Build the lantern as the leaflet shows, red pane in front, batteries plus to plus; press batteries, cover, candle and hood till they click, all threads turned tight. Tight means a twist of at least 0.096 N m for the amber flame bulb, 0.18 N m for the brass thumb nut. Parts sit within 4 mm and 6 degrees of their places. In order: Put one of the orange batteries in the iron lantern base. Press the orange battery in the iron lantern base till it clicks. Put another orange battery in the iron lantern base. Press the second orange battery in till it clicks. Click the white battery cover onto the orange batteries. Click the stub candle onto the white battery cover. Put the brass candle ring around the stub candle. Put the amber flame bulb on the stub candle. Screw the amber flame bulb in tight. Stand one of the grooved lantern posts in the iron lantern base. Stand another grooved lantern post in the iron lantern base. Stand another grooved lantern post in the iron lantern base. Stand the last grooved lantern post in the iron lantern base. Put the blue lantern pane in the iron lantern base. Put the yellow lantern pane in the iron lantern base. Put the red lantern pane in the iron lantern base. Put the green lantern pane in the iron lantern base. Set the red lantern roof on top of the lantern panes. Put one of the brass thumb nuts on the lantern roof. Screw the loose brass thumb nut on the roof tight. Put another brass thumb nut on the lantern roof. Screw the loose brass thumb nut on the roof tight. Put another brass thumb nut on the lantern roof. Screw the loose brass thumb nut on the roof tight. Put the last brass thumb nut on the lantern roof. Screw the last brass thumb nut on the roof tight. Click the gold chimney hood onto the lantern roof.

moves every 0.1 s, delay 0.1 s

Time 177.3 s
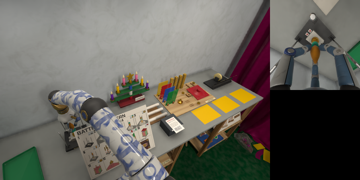C540 R399679373499600499422499438026t500480646i518511646m481512647e465592330

Rm498501500
Rt500499500m499500500
Rt500499500i501501500
Rt500499500
Rt500499500i501501500
hold
Rt500499500
hold
R500501500500498500500
R500501499500487500500
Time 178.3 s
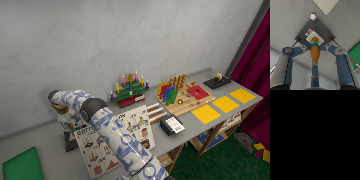C540 R399679373499600499422499437033t500475646i521513646m479512647e464592330

R499501499500474500500
R500501500500461500500
R500501500500451500500
R501501501500447500500
R501501500500446501500
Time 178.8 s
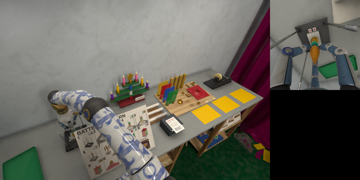C540 R399678373500600500485500401033t500475646i521513646m479512647e466594332

R501501500500446501500
R500501501500448500500
R500501501500458500500
R500501501500470500500t500502500i498499500m503498500
R501501500500484500500t500504500i496497500m504497500
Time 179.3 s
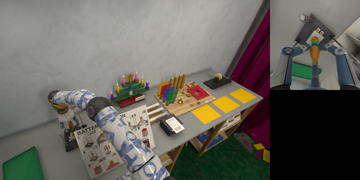C540 R400679373500600500563500422033t500475646i521513646m479512647e468595334

Rm504497500
Rt500504500i496497500m501500500
Rt500499500i496498500
Rt500499500i496498500
R500501500t500502499i498499499m505497498
Rt500507498i493496496m510494496
hold
Rt500507497i492495495m510494495
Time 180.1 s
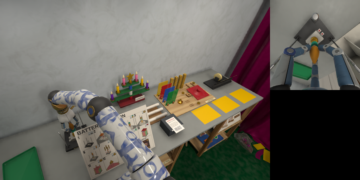C540 R400679373500600500566500425023t500480646i516509646m482510647e468595334

Rt500507497i491495495m511494495
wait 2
Rt500507497m512494494
Rt500508497i490494495
Rm512493494
hold
Ri489494495m512493494
Rm513493494
R500500500500502500500t500509497
R500500500500513500500t500509496i488494494
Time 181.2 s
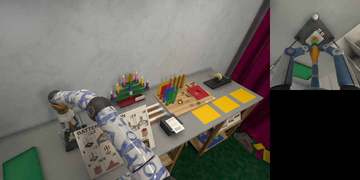C540 R400679373500600500566500425023t500480646i516509646m482510646e468595334

R500501500500526500500m514492493
R500501500500539500500t500509496
R500501500500549500500i487493493m514491493
R500501500500553500500
R500501499500554499500
